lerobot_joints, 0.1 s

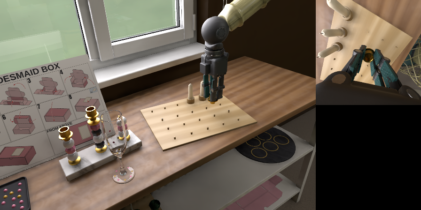R joints 124 54 38 124 94 60 -11, 597 -288 848, -1 0 -100, -94 34 1, 24. Torso joints 613. Camera 207 423 1286, 59 -62 -51, -75 -65 -8
{"j1.pos": 123.9, "j2.pos": 54.0, "j3.pos": 37.6, "j4.pos": 123.5, "j5.pos": 94.5, "j6.pos": 60.2, "j7.pos": -10.8, "grip.pos": 21, "t1.pos": 613.1}

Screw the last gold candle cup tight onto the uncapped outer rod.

{"j1.pos": 122.9, "j2.pos": 50.4, "j3.pos": 39.9, "j4.pos": 122.5, "j5.pos": 96.4, "j6.pos": 60.0, "j7.pos": -18.0, "grip.pos": 10, "t1.pos": 613.0}
